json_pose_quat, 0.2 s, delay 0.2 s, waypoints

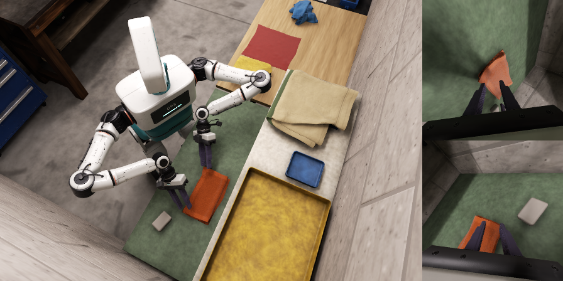R 493 -204 76, 66 -9 -75, -62 -64 -46, 40. L 396 -3 76, 61 -42 -67, 77 13 63, 40. Base. Camera 779 -263 1298, -35 27 -90, 62 78 -1
{"right": {"position": [0.493, -0.204, 0.076], "rotation": [0.110, -0.841, 0.410, -0.336], "gripper": 0.040}, "left": {"position": [0.396, -0.003, 0.076], "rotation": [0.401, 0.654, 0.637, 0.079], "gripper": 0.040}, "base": [0.000, 0.000, 0.000]}

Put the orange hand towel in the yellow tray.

{"right": {"position": [0.500, -0.208, 0.090], "rotation": [0.114, -0.906, 0.281, -0.297], "gripper": 0.046}, "left": {"position": [0.391, 0.007, 0.091], "rotation": [0.349, 0.734, 0.569, 0.124], "gripper": 0.046}}
